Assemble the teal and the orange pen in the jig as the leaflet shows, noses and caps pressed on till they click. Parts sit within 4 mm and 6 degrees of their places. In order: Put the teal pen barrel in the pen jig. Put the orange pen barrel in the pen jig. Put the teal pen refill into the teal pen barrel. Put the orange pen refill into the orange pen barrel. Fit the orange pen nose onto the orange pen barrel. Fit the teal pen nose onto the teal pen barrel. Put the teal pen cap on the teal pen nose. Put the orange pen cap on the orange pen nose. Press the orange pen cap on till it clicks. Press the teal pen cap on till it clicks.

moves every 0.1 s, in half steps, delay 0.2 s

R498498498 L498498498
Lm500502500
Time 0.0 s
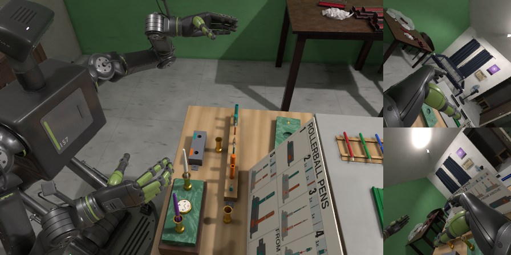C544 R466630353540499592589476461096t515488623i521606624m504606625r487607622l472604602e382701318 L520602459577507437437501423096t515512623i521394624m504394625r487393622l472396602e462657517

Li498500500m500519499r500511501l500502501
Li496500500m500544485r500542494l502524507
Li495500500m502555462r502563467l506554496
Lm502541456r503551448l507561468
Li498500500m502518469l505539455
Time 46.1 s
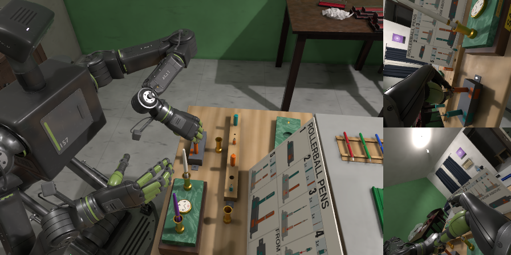C544 R466630353540499592589476461096t515488623i521606624m504606625r487607622l472604602e382701318 L495677412537586535423508563000t515464625i516447626m506457570r490460562l479461556e486626481

Lt500505499i499495500
Lt500507499i498487499m500500502r500500502l500500501
Li498486498l500500502
Lt500501500i499493499m500500503r500500502
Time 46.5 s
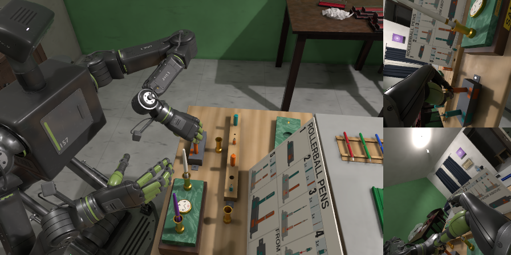C544 R466630353540499592589476461096t515488623i521606624m504606625r487607622l472604602e382701318 L495677412537586535423508563001t515468625i516447626m506457571r490460562l478461557e486626481

Lt500497500i500498500r500500502
Li500502501l501500501
hold
L498490500r500500501
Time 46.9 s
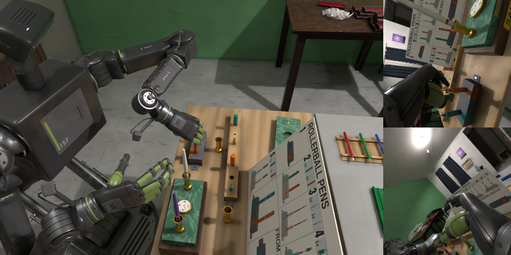C544 R466630353540499592589476461096t515488623i521606624m504606625r487607622l472604602e382701318 L495677412537586535423508563008t515470624i515436626m506457574r490460565l478461559e486626481

L498482500
L498476500
L498470502
L498464502
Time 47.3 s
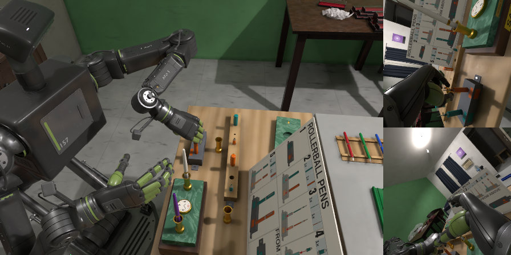C544 R466630353540499592589476461096t515488623i521606624m504606625r487607622l472604602e382701318 L495675412537586535423508563006t515469624i515438626m506457574r490460566l479461559e486625481

L498462500
L498476500
hold
hold
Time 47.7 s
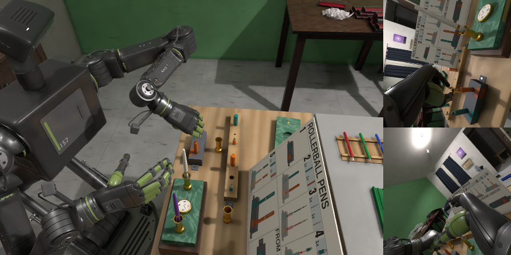C544 R466630353540499592589476461096t515488623i521606624m504606625r487607622l472604602e382701318 L495668412537586535423508563006t515469624i515438626m506457574r490460566l479461559e486622482

hold
Lt500505501i500493501m500500504
Lt500518503i501480503m499497521
Lt500532501i503468501m498476542
Lt500536498i507467498m499446545
Lt500527496i506476496m501446528
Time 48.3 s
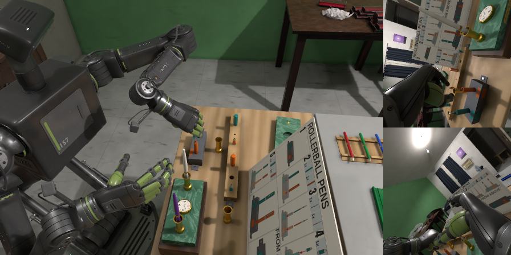C544 R466630353540499592589476461096t515488623i521606624m504606625r487607622l472604602e382701318 L495668412537586535423508563024t515479627i516424628m506457588r490460566l479461559e486622482

Li505487497m502460508
Lm501482500
hold
L500496500t500495501i501505501m500507500
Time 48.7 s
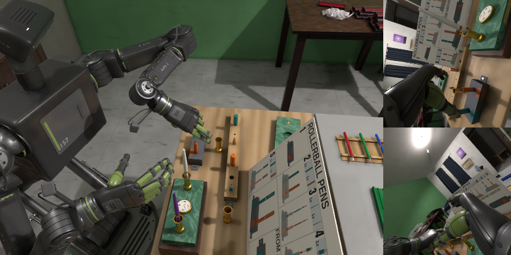C544 R466630353540499592589476461096t515488623i521606624m504606625r487607622l472604602e382701318 L495668412537586535423508563096t515511623i523395624m506398625r490460566l479461559e486622482

L508492501496500504500t500489501i500515501m500512500
L520486501493500508500t500485501i500514501m500512500
L544488505489500513500t500487500i500511500m500512500
L568494507483502517500t500488500i500511500m500512500e482514559
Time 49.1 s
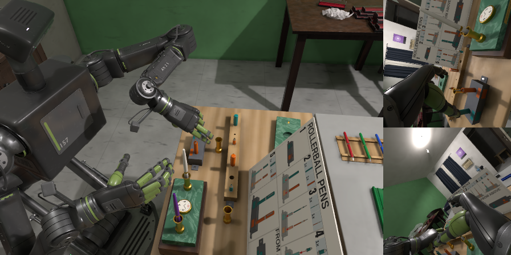C544 R466630353540499592589476461096t515488623i521606624m504606625r487607622l472604602e382701318 L497667412536587534423507563084t515504624i523405626m506404625r490460566l479461559e485622485

L581510516480502521500t500487500i500511500m500512500e477520567
L584524526478502524500t500487500i500511500m500512500
L580542536476502526500t500489500i500512500m500512500
L573548539476500524500t500491500i500512500m500512500
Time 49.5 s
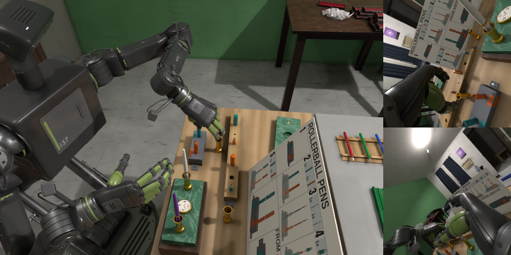C544 R466630353540499592589476461096t515488623i521606624m504606625r487607622l472604602e382701318 L511668414523595522422504563054t515488624i523419626m506418625r490460566l479461559e480627497

L563550539478500522500t500491500i500512500m500512500
L554546536480502521500t500491500i500506500m500505500
L536534527485500513500t500497500i500504500m500504500
L519520515489500507500t500496500
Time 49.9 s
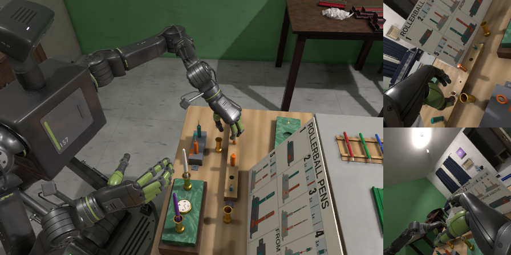C544 R466630353540499592589476461096t515488623i521606624m504606625r487607622l472604602e382701318 L526679422505600506422500563027t515476624i523433626m506433626r490460566l479461559e475633506

L506508506t501498499i500503499m500503499r500500499
Lt500498500i500501500m500501500r499500500
Lt500499500
hold
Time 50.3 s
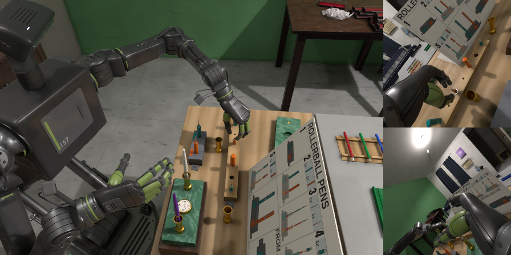C544 R466630353540499592589476461096t515488623i521606624m504606625r487607622l472604602e382701318 L530684425500600499423500563019t515471624i523437625m506436625r490460566l479461559e474635508

hold
Lr501500500
hold
L496496498
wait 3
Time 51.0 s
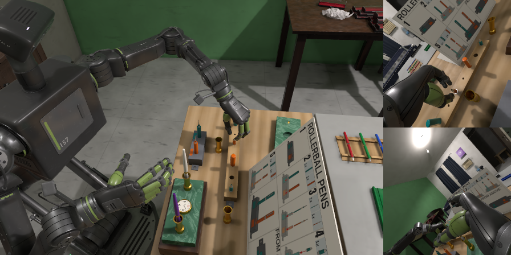C544 R466630353540499592589476461096t515488623i521606624m504606625r487607622l472604602e382701318 L530684425500600500422500563020t515471624i523436626m506436626r491460566l479461559e474635508

L498504498
L498512498
L496524498
L496532500t500495500i500506500m500506500
L498528500
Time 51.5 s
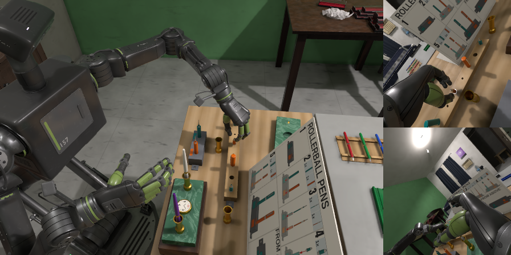C544 R466630353540499592589476461096t515488623i521606624m504606625r487607622l472604602e382701318 L530687424500600500422500563020t515471624i523436626m506436626r491460566l479461559e475636507

L498516500t500495500i500507500m500506500
L498506500t500495500i500507500m500506500
Lt500496500i500507500m500506500
L498498500t500495500i500506499m500506499
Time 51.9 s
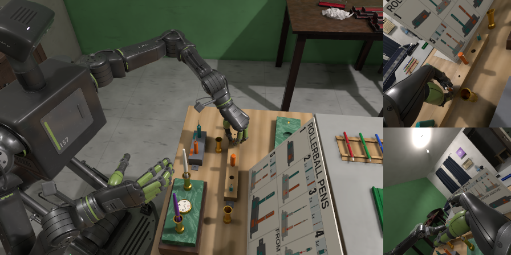C544 R466630353540499592589476461096t515488623i521606624m504606625r487607622l472604602e382701318 L529691424500600500423500563006t515465624i524444626m506443626r491460566l479461559e475638507

Lt500497499i500503499m500502499
Lt501493497i499503498m500503498r499500498l500500498
Lt501491496i499503498r500500497
Lt501491497i499505498m500505497l500500497
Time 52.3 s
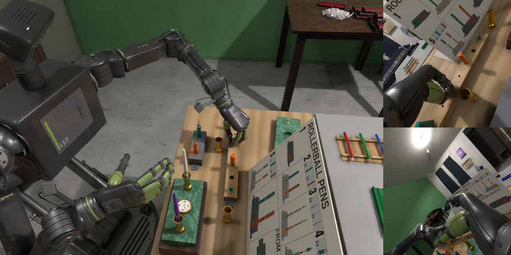C544 R466630353540499592589476461096t515488623i521606624m504606625r487607622l472604602e382701318 L530691424500600500422501563002t515464625i524447626m506445626r490460565l479461559e475638507

Lm500505498r500500497
Lr500500497l501499498
Ll501499498
L496494500r500500497l500499498
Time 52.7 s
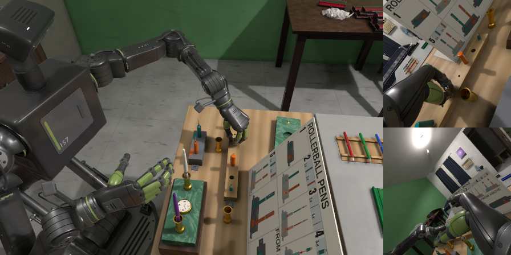C544 R466630353540499592589476461096t515488623i521606624m504606625r487607622l472604602e382701318 L530691424500600500422500563001t516462624i524448625m506445626r490460562l479460556e475638507

L498488500
L496476500r500499497l500500498
Re500500500 L488458499502504500500e498480504
L478440500500508500500m500506497l500499498
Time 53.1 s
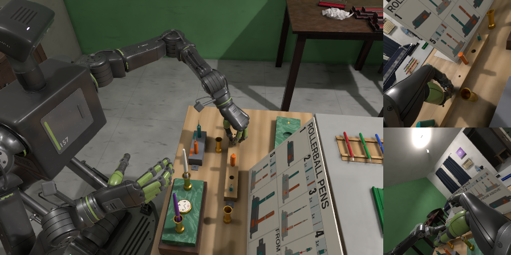C544 R466630353540499592589476461096t515488623i521606624m504606625r487607622l472604602e382701318 L529689424500600500422500563001t516462624i524448625m506445626r490460559l479459554e474637507

L462428499500512500500
L448424498500514502500r499499499
L438428494500514502500
L431436487500516500500
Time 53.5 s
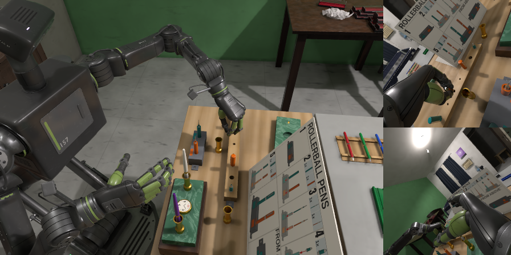C544 R466630353540499592589476461096t515488623i521606624m504606625r487607622l472604602e382701318 L522675424500600500428500569001t516462624i524448625m507445626r490459557l478459552e472632510

L423452478502516500500
L420466470502514500500
L425482462500512500500
L433494463500512502500e511488483
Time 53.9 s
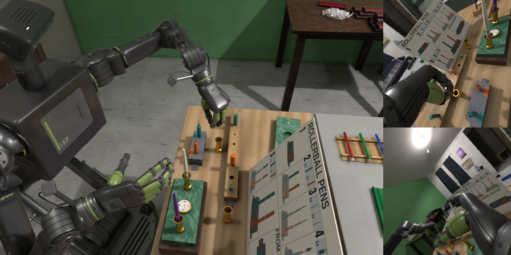C544 R466630353540499592589476461096t515488623i521606624m504606625r487607622l472604602e382701318 L506665420500600500436500577001t516463624i524448625m507445626r490458557l478458552e472629511

L450500472500510502500e509490485
L467502482e507496490
L485502491500502500500e502496498
L494500498e500496500
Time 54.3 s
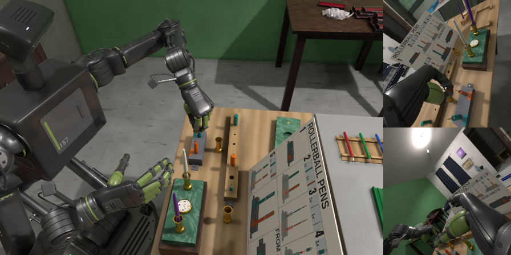C544 R466630353540499592589476461096t515488623i521606624m504606625r487607622l472604602e382701318 L495664413500600500441500581001t516463624i524448625m507445626r490458557l478458552e474628508

Le500502502
hold
hold
Li499503499m499506497r500499500
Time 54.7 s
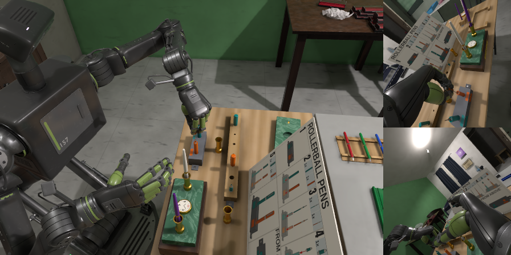C544 R466630353540499592589476461096t515488623i521606624m504606625r487607622l472604602e382701318 L495665413500600500441500581001t516463624i524448625m507445626r490458557l478458552e474628508

hold
L500498500
hold
hold
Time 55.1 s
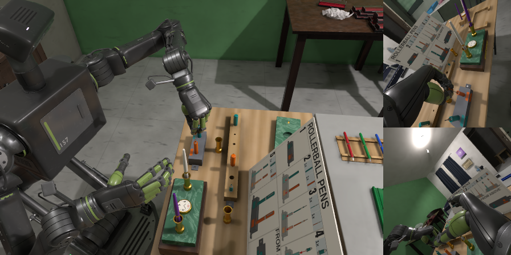C544 R466630353540499592589476461096t515488623i521606624m504606625r487607622l472604602e382701318 L495665413500600500441500581000t516462624i525448625m506446625r490458557l478458552e474628508

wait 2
L500500498
L500502498
L498504500
L498504500
L498506500
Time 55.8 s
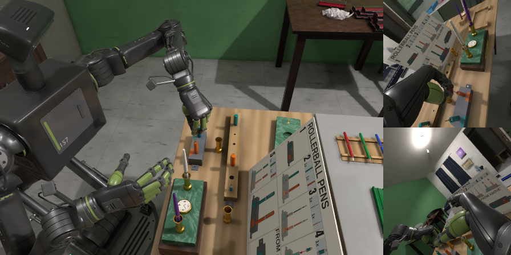C544 R466630353540499592589476461096t515488623i521606624m504606625r487607622l472604602e382701318 L495665413500600500441500581000t516462624i525448625m506446625r490458557l478458552e474628508

L498510500
L498510500
L498508498
L498508498
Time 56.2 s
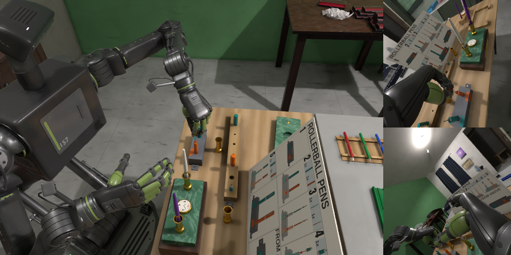C544 R466630353540499592589476461096t515488623i521606624m504606625r487607622l472604602e382701318 L495667413500600500441500581000t516462624i525448625m506446625r490458557l478458552e474629508

L496510500
L498510500
L498510500
L498510500
